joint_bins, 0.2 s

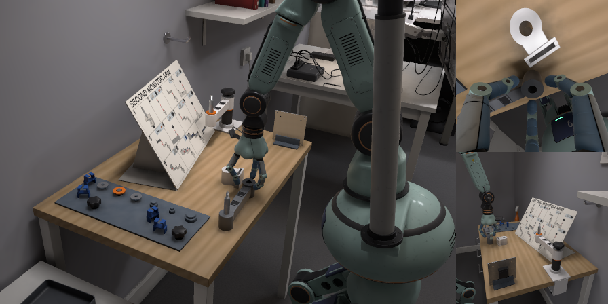R joints -7 12 140 -4 18 157, 280 38 832, 0 0 -100, -83 -55 0, 50, tips 0 -33 147, 29 16 147, -29 17 147. Torso joints 225. Base. Camera -130 1076 1529, 37 -80 -48, -90 -44 5

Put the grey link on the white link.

128 133 128 127 123 129 89 128 128 128 128 128 128 128 128 128 128 128 128 128
